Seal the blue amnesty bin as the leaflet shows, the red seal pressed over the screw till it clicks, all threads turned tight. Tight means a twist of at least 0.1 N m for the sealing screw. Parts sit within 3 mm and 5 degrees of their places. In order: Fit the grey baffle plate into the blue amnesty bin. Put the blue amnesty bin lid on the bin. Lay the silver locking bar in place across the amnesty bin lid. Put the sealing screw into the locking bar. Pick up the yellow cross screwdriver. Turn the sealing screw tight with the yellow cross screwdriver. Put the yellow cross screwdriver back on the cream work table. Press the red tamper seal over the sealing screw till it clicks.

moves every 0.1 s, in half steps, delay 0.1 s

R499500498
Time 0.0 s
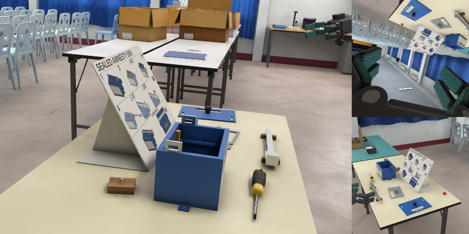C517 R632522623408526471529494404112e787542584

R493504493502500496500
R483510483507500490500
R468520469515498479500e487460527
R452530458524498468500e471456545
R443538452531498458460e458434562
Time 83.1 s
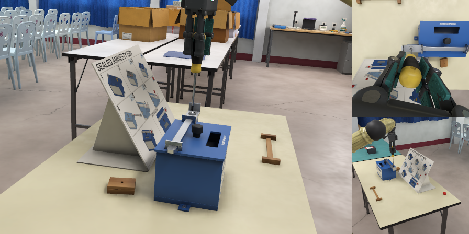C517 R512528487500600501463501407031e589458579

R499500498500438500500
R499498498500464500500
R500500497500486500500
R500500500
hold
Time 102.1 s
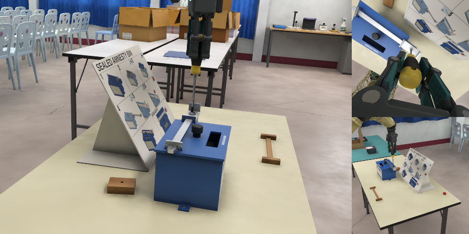C517 R513529487501600499477501597031e599432561

R498500501500392500500e479548540
R498500501501392502500
R500500500501392502500e482546530
R502500499500392500500
R500500500500392500500e483544524
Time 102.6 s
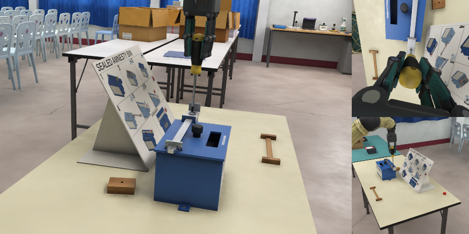C517 R513529487501600500404501530031e594445572

R498500501501394502500
R498500501501396502500e485540521
R500500500500396500500
R499502498500396500500e487540517
R499500498500398500500
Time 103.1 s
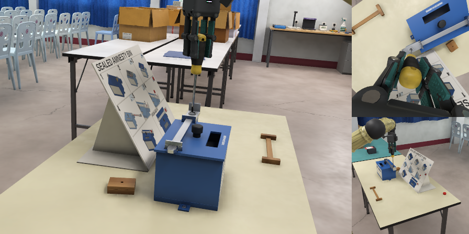C517 R512529487500600501425501434031e590456578

R499498498500398500500e489534513
R499498498501398502500e488536514
R499502498501416502500
R500502500500440500500
R502498499500466500500
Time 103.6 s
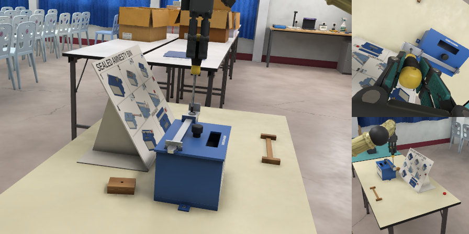C517 R512530487499600501503501400031e587465581

hold
hold
R500502500
R500504500
R500508500
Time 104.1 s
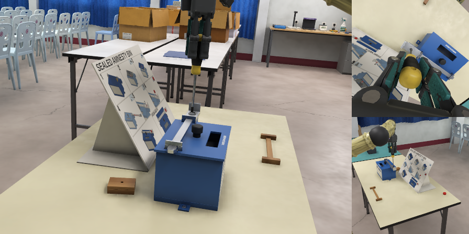C517 R512530487499600501512501401031e587466581

R499508498500506500500e496508501
R500506500500526500500e499502498
R500508500500546500500
R500508500500572500500e504482492
R502506499500594500500e506474488
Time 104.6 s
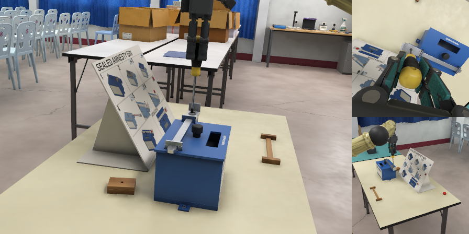C517 R512531487499600501487500401031e587466581

R502506499500602500500
R502506499500604500500e508466484
R502506499500606497500
R500506497500608497500e508466480
R502506499502608499500
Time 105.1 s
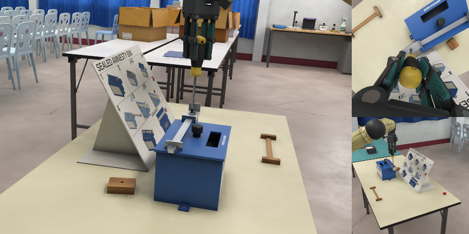C517 R512531487500600500410500456031e590457578

R502506499502608499500e511462477
R500506500500610497500
R500506500500610497500e512460472
R502506499500608497500
R502506499502608499500e515456467
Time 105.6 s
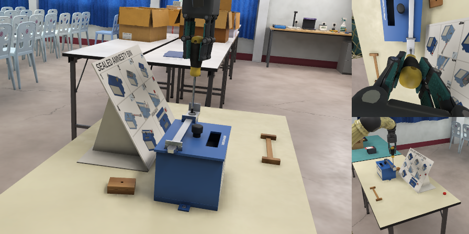C517 R512531487501600499416501554031e593446572

R502506499502602499500
R500506500500576497500
R499500498500464500500e492518513
hold
hold
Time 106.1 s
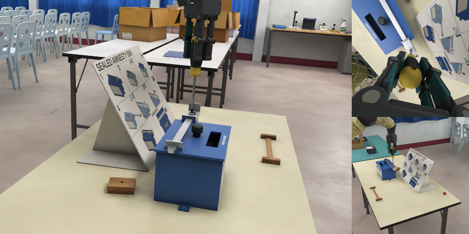C517 R513531486500600500440500580031e596439567

R500500500
hold
R500498500
R500492500
R504482499
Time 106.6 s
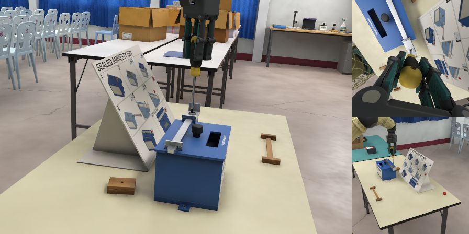C517 R512531487501600499438501579031e595441568

R513468493500496503500
R532458482499492508500
R556470472496490515500e541472520
R574488456495486524500e549470524
R589502438495480531500e552464514
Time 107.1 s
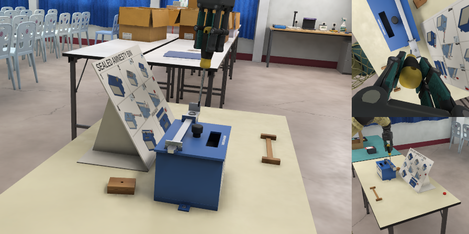C517 R521524482492600497433497574031e601436570

R591512422495476531500e541460495
R582518409497472527500e519464472
R569526401500470517500e493474453
R554532394499470506500e469490441
R542542391498468497500e446510438
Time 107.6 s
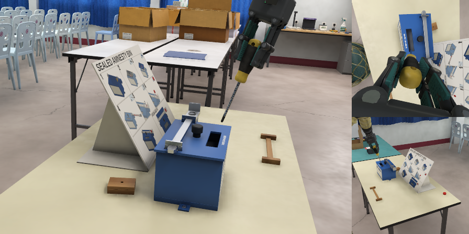C517 R543529459470595490419481556031e609426566

R528552389494468492500e426534442
R514564396489468485500e412560453
R503578409486470481500e405584467
R498588425486474483500e410594478
R496594446486482488500e424590483
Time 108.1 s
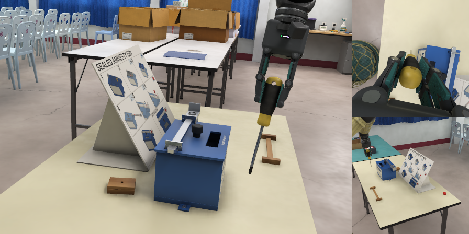C517 R548546432486596476405494531031e589437551

R495586469490488493500e445570488
R498574487e465548489
R500558503497498500508
R504544516502500499500
R507536534506500498500
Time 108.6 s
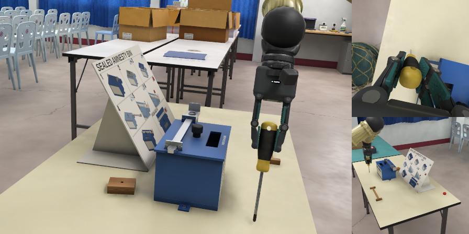C517 R548566427493595470403500523031e576453547

R511538549513500498500
R515544558519500496500e500498497
R516552560525500494500e495500486
R515560558528500495500e490500473
R514566554528500495500e485504466
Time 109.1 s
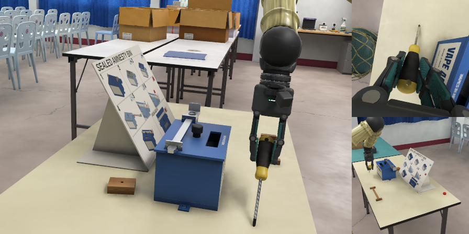C517 R552579441496599485403500523031e576453547

R513568545522500496500e483512466
R509568536515500497500e480518472
R507560527509500499500e482522478
R504550519
R504536512
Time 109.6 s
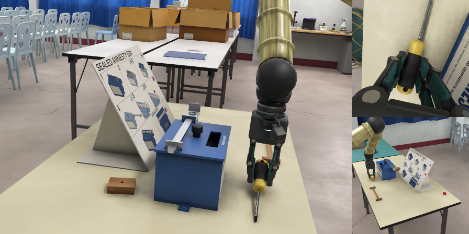C517 R554596452499600500403499523031e571458541

R502522506502500499500
R501512502
hold
hold
R500500500500500500513
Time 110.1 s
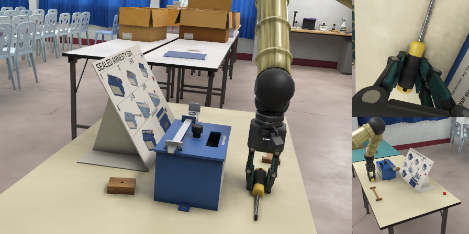C517 R555601453499600500403499523031e569460539

hold
hold
R502500499
R502498499
R500488500
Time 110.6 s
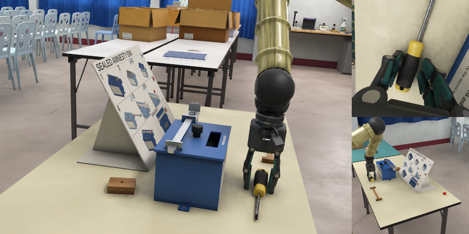C517 R555601453500600500403500523044e569460539

R500474503
R502458516498504504500e523472525
R503450535499506508500e536460543
R504456564496510515500e551450560
R502468592494514522497e563446573
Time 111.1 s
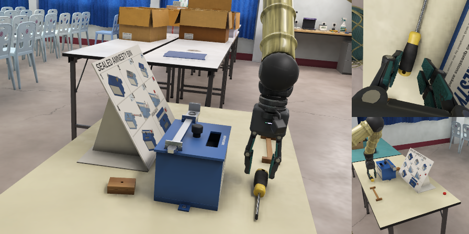C517 R555591458495600499404495527044e575454545

R498476613492520526500e571452585
R495482622493524527500e573468595
R490484626496526522500e574484602
R482482626497528517500e574496602
R474480625499530508500e575498594
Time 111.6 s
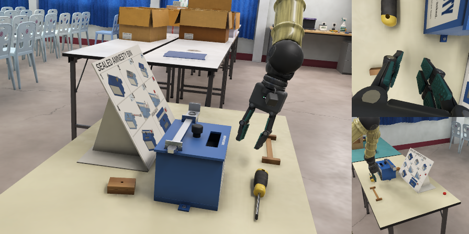C517 R553585490472596496415477547041e594444570

R469478624500532503500e573496581
R462476621500534503500e572498569
R458474619498536501500e567500558
R452474618498536501500e560504553
R445472616498538501500e553506546
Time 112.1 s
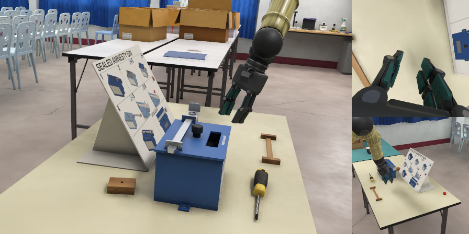C517 R544579524468595502434476572041e615444593

R439472613497538502500e542510538
R434472610497538502500e532512531
R428472606495538504500e522514524
R423474602495538504500e510516517
R418474599494536505500e498516511
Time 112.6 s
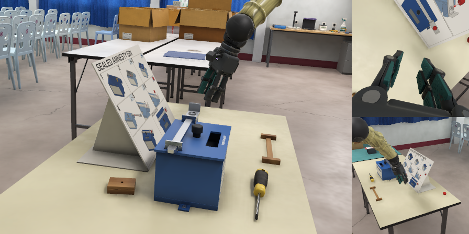C517 R526572554468594509464479591041e626447604

R415474594494536505500e489516505
R410476590495536506500e478520501
R405478583495534506500e468522496
R400484580493532507500e456526490
R396490575493532507500e447530484
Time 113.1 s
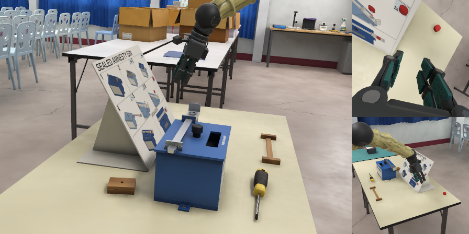C517 R502566580468594513497485599041e622453606

R393500570492530506500e436540480
R390510562492528506500e428548475
R395530553491526504500e421560473
R403546543492522503500e420570471
R421564530494520505500e428572473
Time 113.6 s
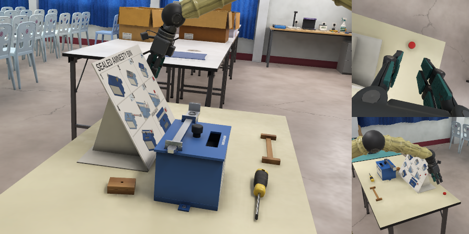C517 R474569598469594513524494597041e605466600

R441572521495516504500e442566475
R464558509497510502500e461550484
R481538501498506504500
R493518497
R498504497
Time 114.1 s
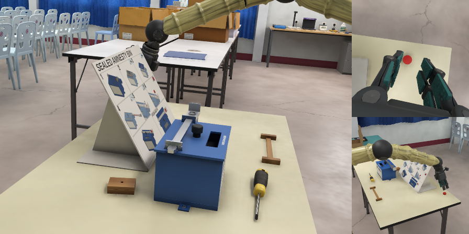C517 R462584602469594513535499594041e591482595

hold
hold
R494510499
R490522500
R484536502500502500500
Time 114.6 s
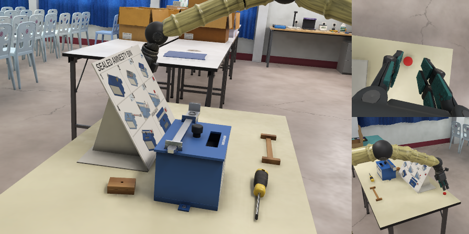C517 R461586602468594513535499594041e590483595

R480544502
R481544504
R485540503500500500500
R491526501
R496514501
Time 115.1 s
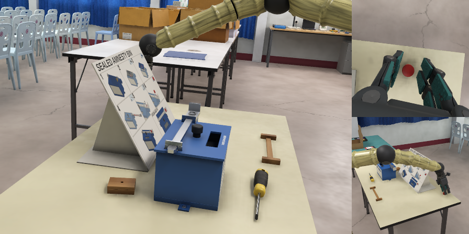C517 R456597603469594513535499593041e584492591

R499506498
hold
R500498500
R500498500500500500460
hold
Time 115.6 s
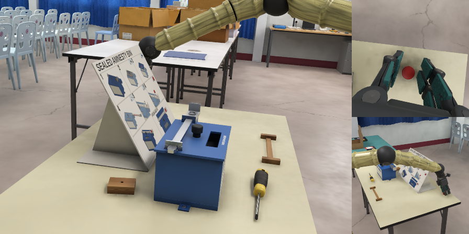C517 R456599603468594513535499593041e584493591

hold
hold
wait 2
R502488499
R502476499
R505452496500496500500e515478511
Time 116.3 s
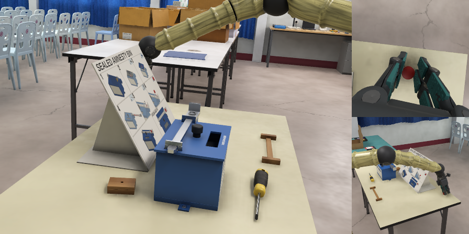C517 R456598603468594513535499593026e584493591

R511430495502494499500e529462516
R524408492503490500500
R538398485506486501500
R554400476507482500500
R568410468509480499500e570422528
